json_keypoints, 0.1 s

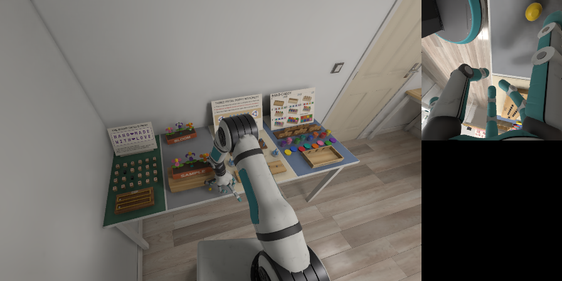R 524 53 60, -14 -31 -94, 75 -65 10, 28, tips 0 -22 146, 111 -37 130, 13 18 146, -13 18 147, -113 -37 129. Base. Camera 23 184 1009, 69 -4 -72, -5 -100 0
{"arm": {"points": [541.2, 90.0, 173.1, 506.3, 68.1, 57.9, 542.4, 36.9, 62.8], "thumb": [0.0, -21.7, 146.3], "index": [111.4, -36.6, 130.5], "middle": [13.1, 17.9, 146.2], "ring": [-12.7, 18.1, 146.6], "little": [-113.1, -36.8, 128.9]}, "base": [0.0, 0.0, 0.000]}

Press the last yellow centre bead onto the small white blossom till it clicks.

{"arm": {"points": [542.5, 91.5, 159.7, 507.6, 69.6, 44.4, 543.8, 38.4, 49.4], "index": [113.4, -37.2, 128.4], "middle": [13.1, 18.3, 146.0], "ring": [-12.6, 18.0, 146.6], "little": [-113.3, -36.3, 128.8]}, "base": [-0.1, 0.0, 0.000]}
